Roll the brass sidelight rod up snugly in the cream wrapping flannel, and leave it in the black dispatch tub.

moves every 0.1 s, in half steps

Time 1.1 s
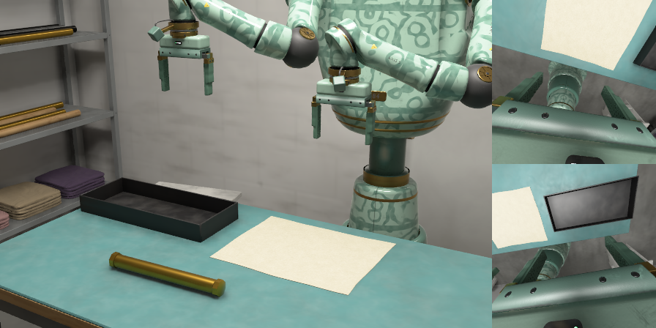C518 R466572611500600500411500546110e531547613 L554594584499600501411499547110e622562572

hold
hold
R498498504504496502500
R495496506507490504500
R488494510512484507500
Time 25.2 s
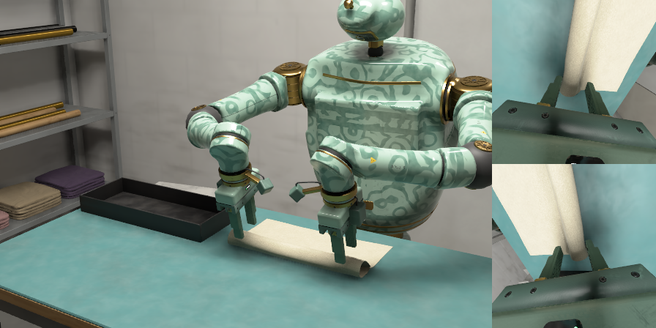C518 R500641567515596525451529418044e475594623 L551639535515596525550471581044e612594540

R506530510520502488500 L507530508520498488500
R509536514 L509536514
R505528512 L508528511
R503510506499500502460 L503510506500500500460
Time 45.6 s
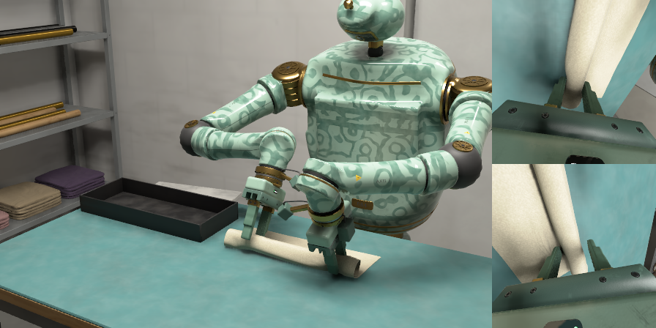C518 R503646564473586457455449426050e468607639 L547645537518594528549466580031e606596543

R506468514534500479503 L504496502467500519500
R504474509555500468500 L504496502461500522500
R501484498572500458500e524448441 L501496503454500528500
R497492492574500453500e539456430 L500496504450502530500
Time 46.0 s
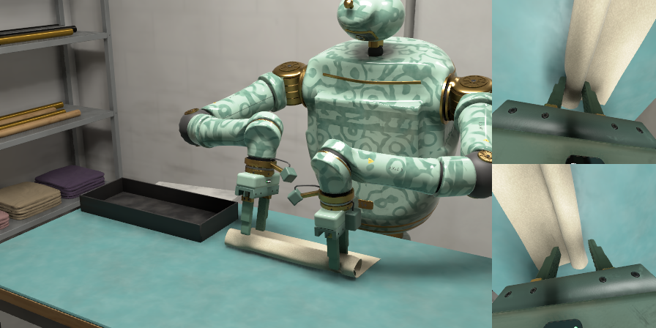C518 R504641565492599490448487415053e470597631 L547645537502600500552498586031e617601540

R497498492571500456500e552464428 L500496504450502530500
R499506497557500464492 L500498504454502528500
R503512504538500475500 L502500505459502526500
R504522509521502486500 L502498505466502523500e528534510
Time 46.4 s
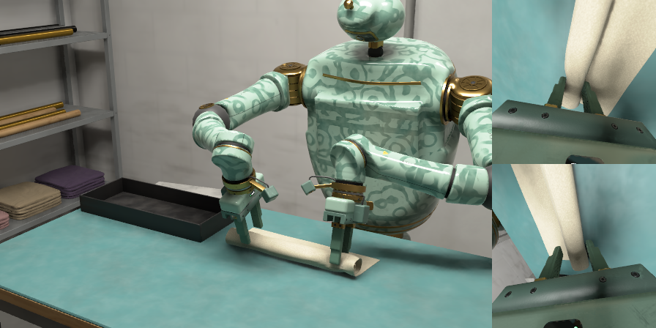C518 R504642564518594530452535420045e480592618 L548645537483593468549536579031e626607541

R506532514 L501498503473500517500
R509532514 L501498503483500511500
R504516509 L501498503491500504500
R501502503499500502460
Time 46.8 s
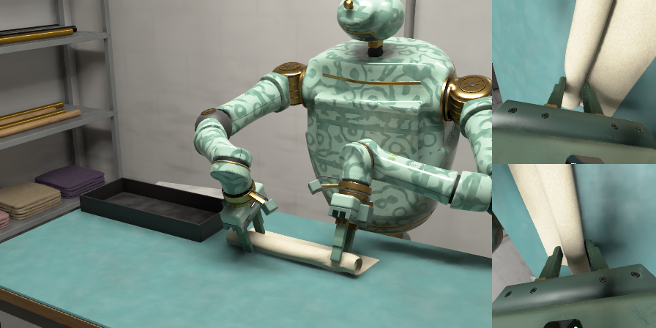C518 R505648566521592533452539421045e480595619 L548645538475586455545551573031e629611542

R501498503500500500460
R503498504496500503460 L501496503502500501512
R501498503486500509490 L503486506503500504500
R501496503476500515490 L506478510513500498508
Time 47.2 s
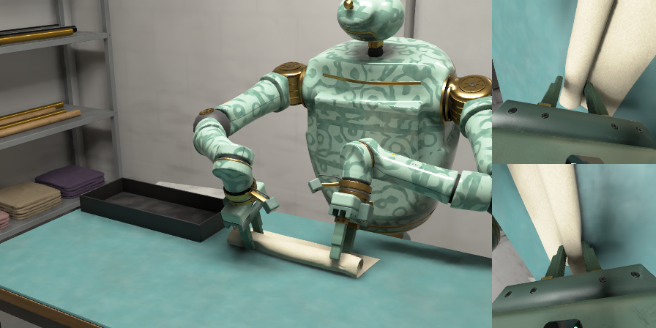C518 R505648566519593531452537421030e479596620 L548644538475586456545551573043e630611542

R503496504469500520490 L510468512529500484500
R503496504462500525500 L507472508549500467500
R503496504456500529500 L503484499566500456500
R503496504452500531500 L497492494574498453500
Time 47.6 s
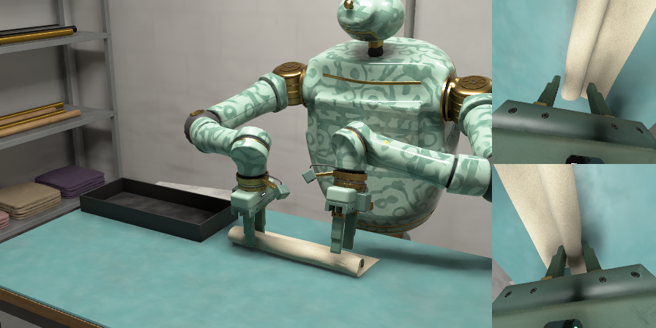C518 R505647567503600508448509415030e472599629 L549639540488597479551524583051e623600539

R501496503449498532500 L495498493576498454500
R503498504453498529500e487534538 L497504496562498463495
R503500504457498525500 L503512504543498475500
R504498502464500522500 L508522511523498487500
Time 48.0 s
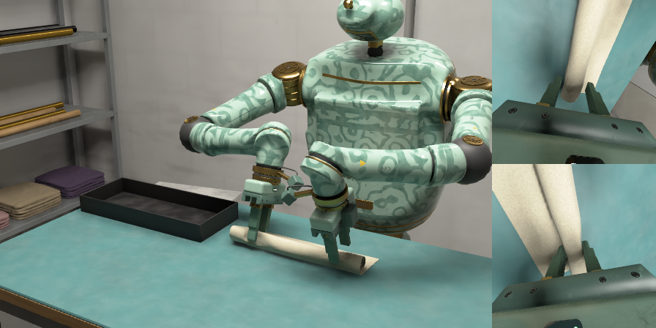C518 R505647567480593470452465420030e468605637 L548640539518594530549465580046e608592541

R503498504473500517500 L510534515
R504498502482500513500 L510530512
L505516507
R500498500
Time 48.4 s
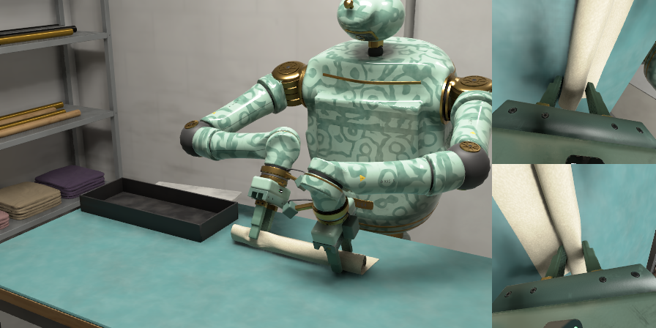C518 R506647568472586458456449426030e468608639 L550645541520592533548461579046e608596542

R499498502500498500500
hold
hold
hold
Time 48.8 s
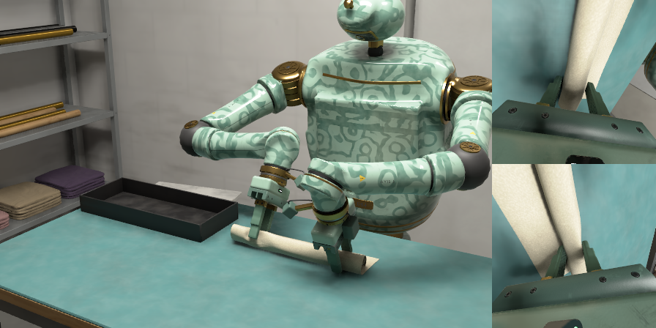C518 R506647568472586457456449426030e468608640 L550645541520592533548461579046e608596542

L502498501500500500460
R502498501500500500512 L503498504498500499460
R503490504498500499500 L503496504491500504460e513510498
R506486510501500494508 L501498503484500510500
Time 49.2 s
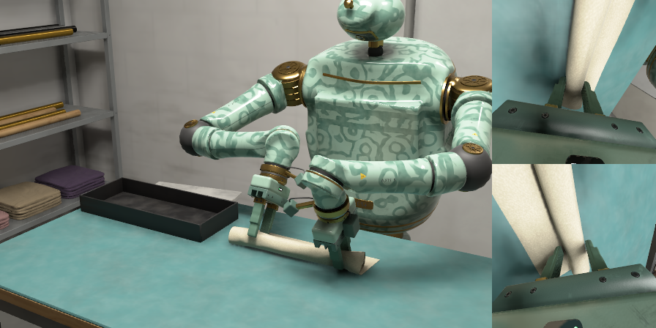C518 R506646568473586457456449426050e468607640 L550645541518594530548465580030e609597541

R507474513516500486500 L501496503474502516500
R509468514540500476503 L501496503466502521500
R503474506562500465500 L501496503458500523500
R497486496572500457497 L503496504454500528500
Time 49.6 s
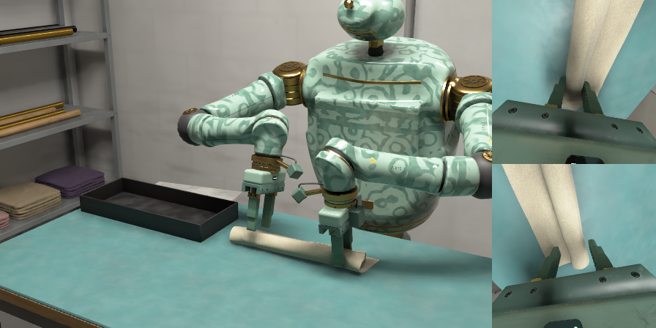C518 R507641570491599487449484416053e467599635 L550645542504600504552495585030e618600540

R496496491576500454500 L501496503450502530500
R497502492571500456495 L503496504453502529500
R501508498551500468500 L502498505457502527500e533534506
R503516506531502480500 L500498504463500523500
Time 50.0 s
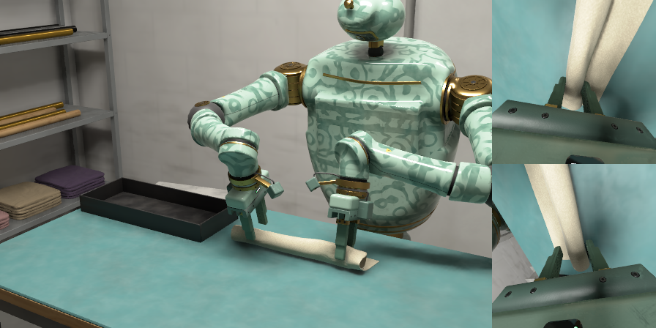C518 R506642568518594530452535419045e476591622 L551645542484594471550533580030e627606540

R507528513514502491500 L500500504470500518500
R508534515 L501498503476500515500
R506524510500500500500 L501500503486500509500
R502508505500500500460
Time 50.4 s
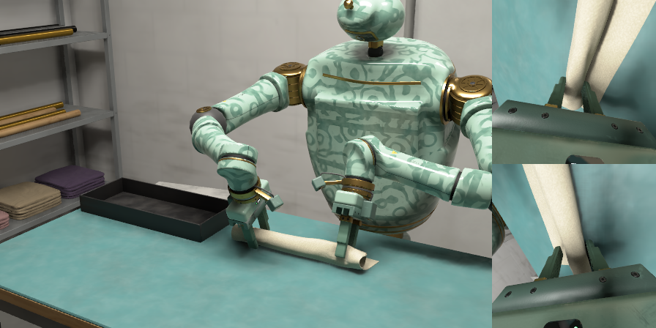C518 R508648571520592533452539421045e477595622 L551645543477588458546548575030e630610541

R501500503500500500460 L500498500
R503498504499500502460 L502498501500500500512
R503496504492500507490 L503490504501500503500
R501496503483500511490e484512521 L505480507506500501512
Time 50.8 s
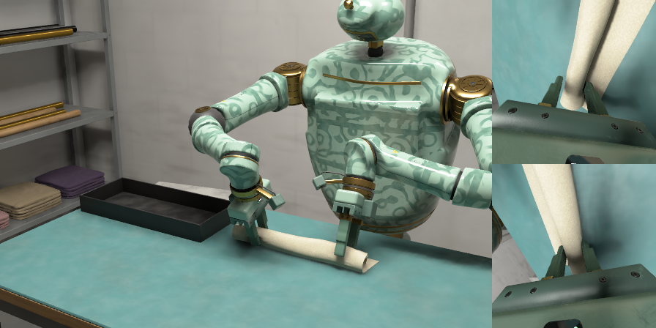C518 R508647571517594530451535420030e476595623 L551644543476588459546548575050e630610541

R501496503474500516490 L508470511521500491500
R503496504468500522500 L508466511537500477500
R503496504461500527500 L504478505555500464500
R503496504456500529500 L499490497568498457500e445450494
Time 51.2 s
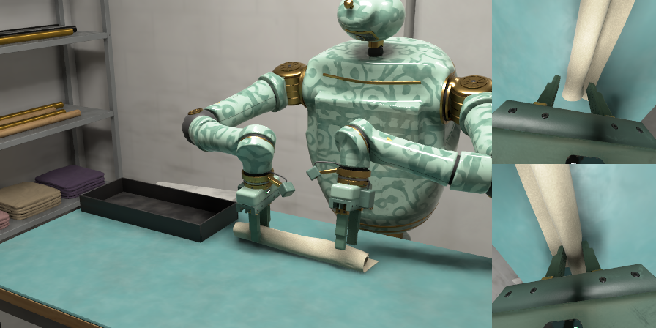C518 R508647572501600506448505415030e471598629 L552639544493599488552514584051e626600538

R503496504451500529500 L496498491573498455500e432460500
R503498504451498529500 L497502494567498458495e426466508
R503500504457498527500 L500508500550500470500
R503498504463500523500 L503516506530500482500
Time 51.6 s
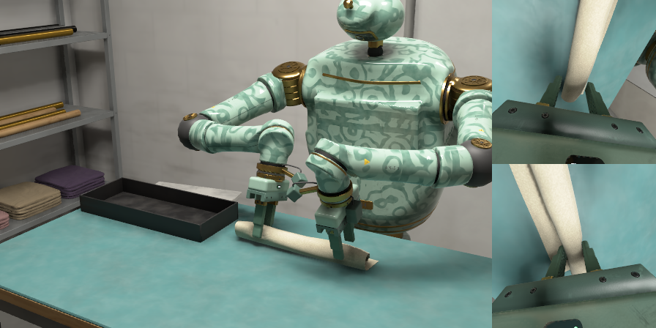C518 R508647572482595473452467419030e468602637 L551640543518594530549465580046e613594540

R503498504470500518500 L510528512514498491500
R502498501477498513500 L510534515
R500500500486500509500 L508524511500500500500
L503508506500500500460
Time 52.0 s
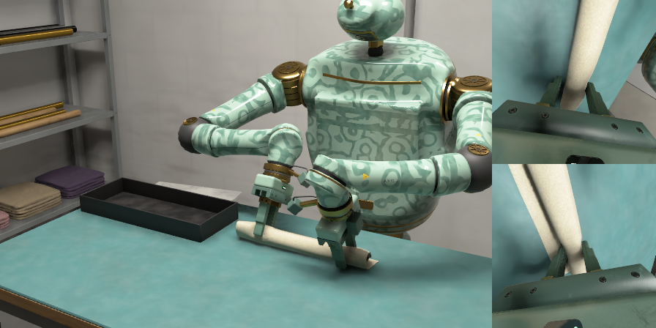C518 R508647572474588460455452425029e467606640 L553645546521592533548461579045e612597541

L501500503500500500460
R501498503500498500513 L503498504497500501467
R504490505499498497500 L502498501490500506500
R505480507501500494515 L502498501483500511500
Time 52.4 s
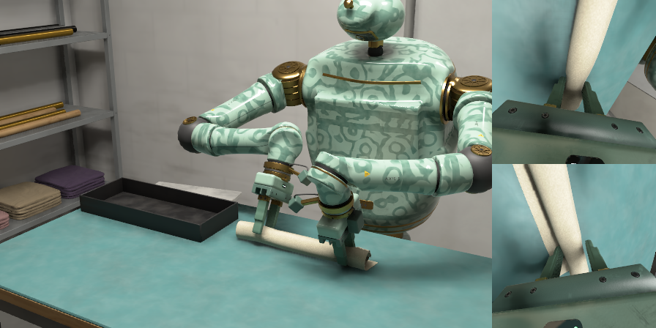C518 R509646573475588460455453425050e467605640 L553645546518594529549466580032e613597540

R505472512518500487500 L501496503474500516500
R509466514536500478503 L501496503467500519500
R522470498549500471500e513454453 L501496503458500523500
R536480478556500466500 L503496504454502528500
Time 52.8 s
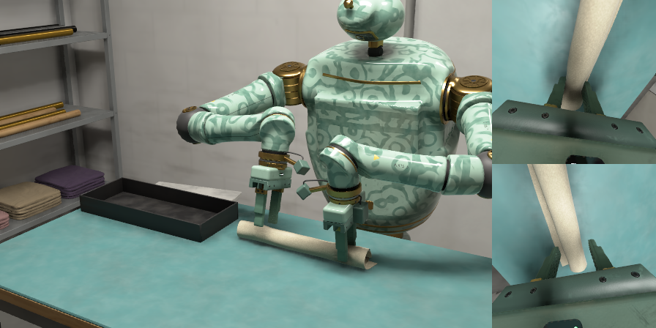C518 R512640573490598485449482416053e467598635 L553645546504600503552495586031e621600539

R553492460560500464500 L502496505451502529500e540530501
R565496450557500464500 L502496505452502531500
R574502449550500470500 L500498504456502529500
R572506454537500477492 L501498503463500523500
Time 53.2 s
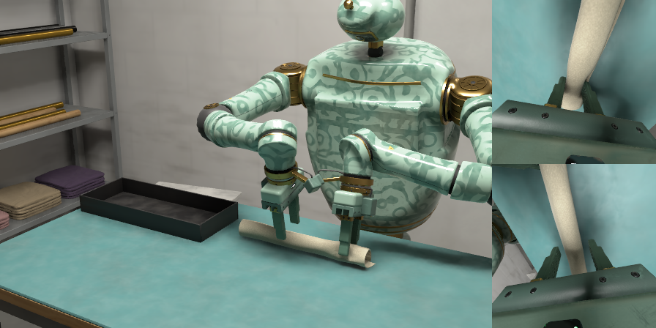C518 R525640563514596523450527418053e482592616 L553645547484594471550533580031e628606540

R556516471524500483500 L501498503470500518500
R537524490514500491500 L501500503478500516500
R520534504506500497500 L501500503486500509500
R512536511
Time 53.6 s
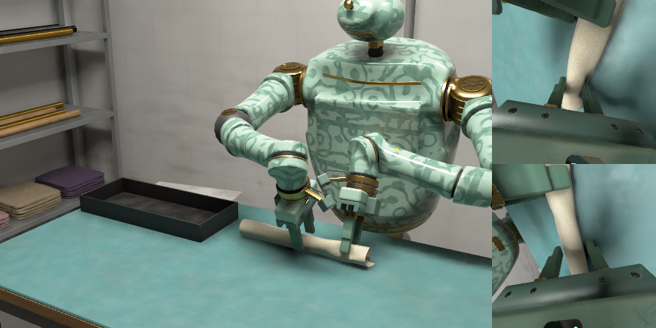C518 R532645561519593532452538421045e493593609 L554645547477588458546548575031e631609541

R504524509
hold
R500500500
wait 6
R499498502
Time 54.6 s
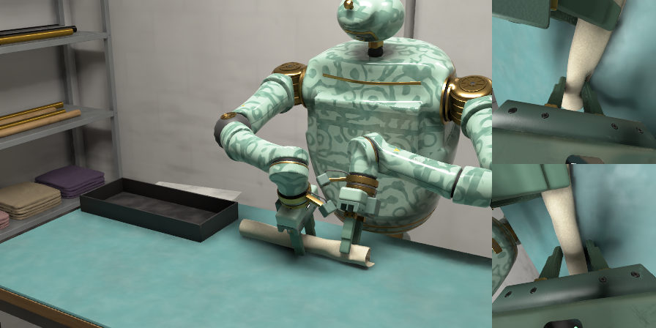C518 R533648562519593532452537421045e492596610 L554645547477588458546548575031e631609541

hold
hold
hold
hold
R501498503500500500460
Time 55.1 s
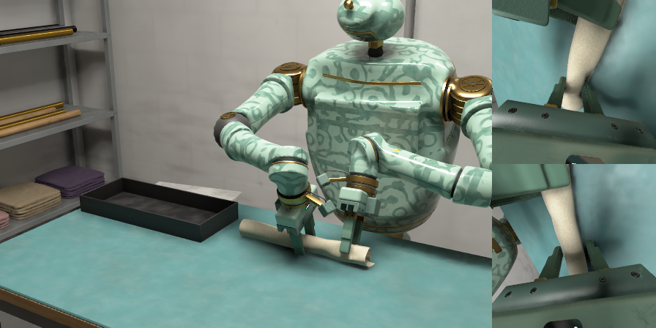C518 R533648562519593532452537421042e492596610 L554645547477588458546548575031e631609541

R503498504500500500460 L499498502500500500513
R501498503500500500470 L502488505501502503500
L508474506504502502511
L522456496517500493500
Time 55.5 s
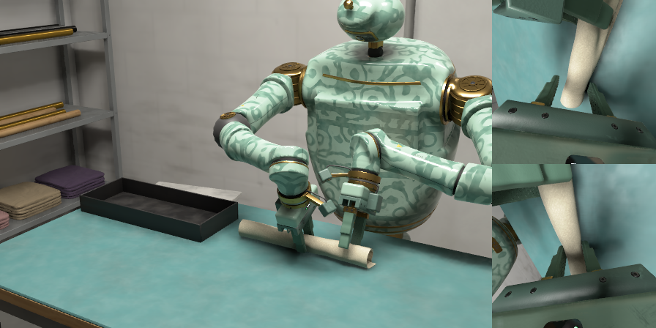C518 R533647562519593532452538421030e492596610 L555642548476589460547546575055e631608540

R502494501497500501500 L535440480527498483500
R502472501490500506500 L541438461530500482500
R501444503483502511500 L540440444524500485500
R500418500483500511500 L541444436521500486500e532460494
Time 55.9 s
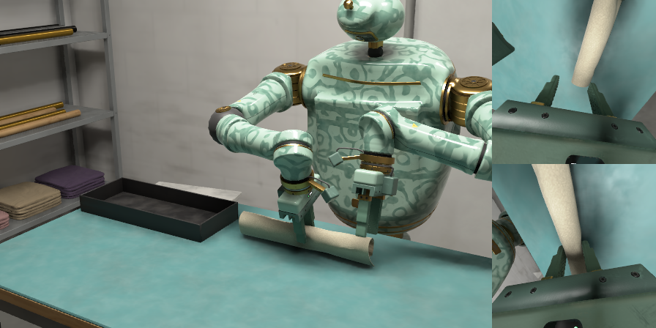C518 R533640562514596524450528418030e489592611 L563629539487597478550526582055e637595537

R494402499487500507500e485440503 L542446434521498486500
R482406504491500504500 L542448434521498486500
R467422516494500503500 L538452441517500489500
R439448538 L524466463511500492500
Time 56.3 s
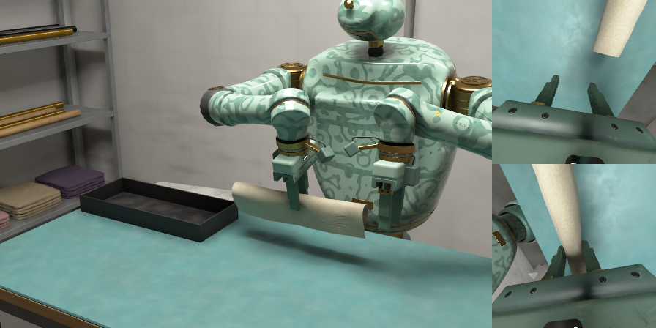C518 R528623564511598518449521416030e484580613 L571619526494600492552510585055e642587536

R416472557 L509486487
R395490571500500500500
R387498578
R386500580e428510598
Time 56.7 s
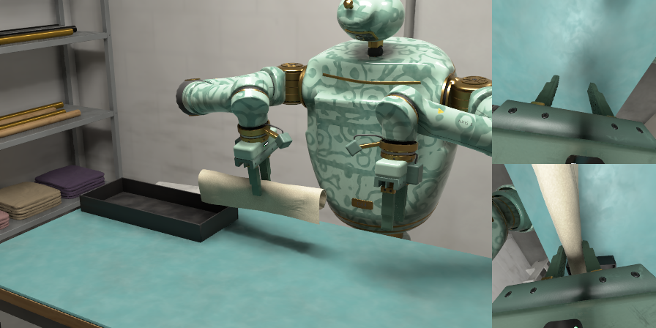C518 R506621578511598517449520416030e468578629 L571618525496600493552509585055e642585536

R386500580e439512599
R384502579
R383502581
R386500580
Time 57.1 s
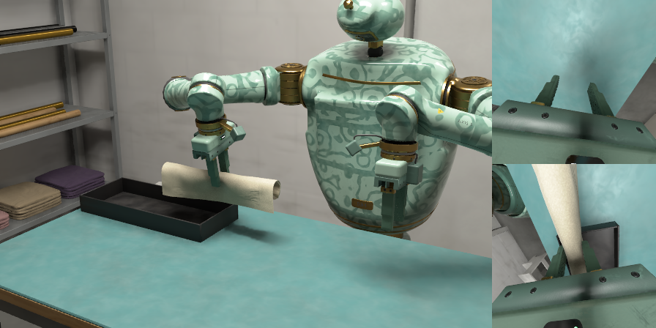C518 R485621592511598517449520416030e457580651 L571618525496600493552509585055e642585536

R386500580
R384502579
R384502579
R386500580
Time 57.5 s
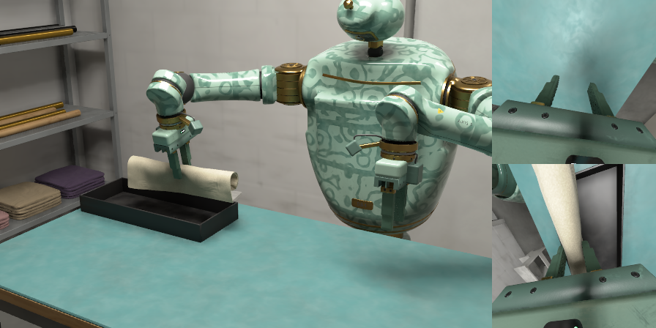C518 R459622611511598517449521416030e453581670 L571618526496600492552509585055e642585536

R393498575
R431498550
hold
hold
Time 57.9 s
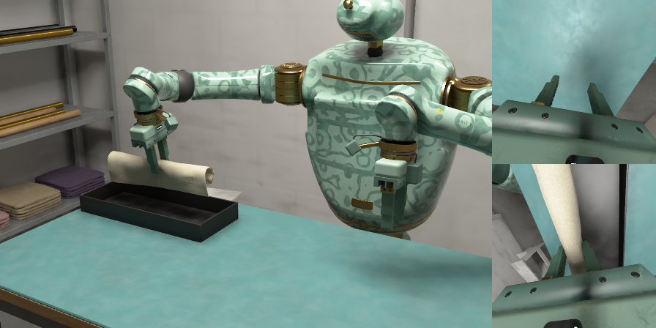C518 R447622619511598517449521416030e453581680 L571618526496600492552509585055e642585536

R504498497
hold
hold
hold
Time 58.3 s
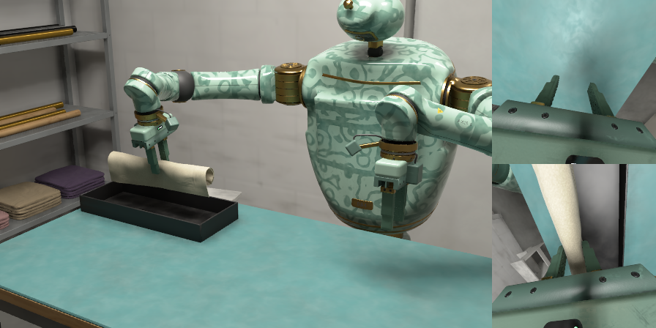C518 R447622619511598517449521416030e453581679 L571618526496600492552509585055e642585536

hold
hold
hold
hold
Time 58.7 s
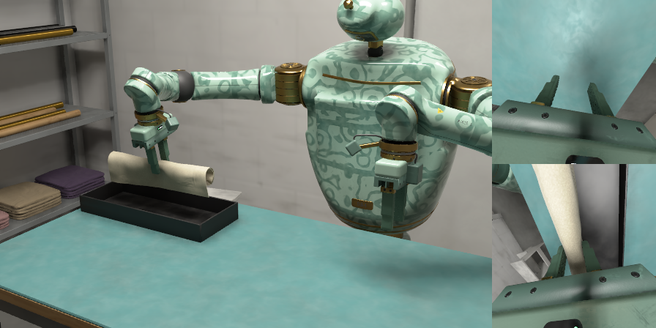C518 R447622619511598517449521416030e453581679 L571618526496600492552509585055e642585536

hold
hold
R501530503
R501562503
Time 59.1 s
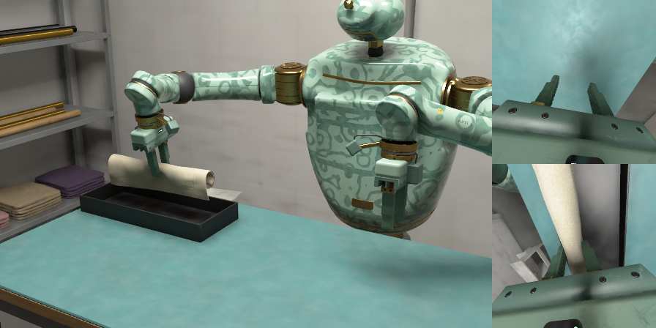C518 R447626619511598517449521416030e453582679 L571618526496600492552509585055e642585536

R500576500
R497568496
R493554487
R487538477
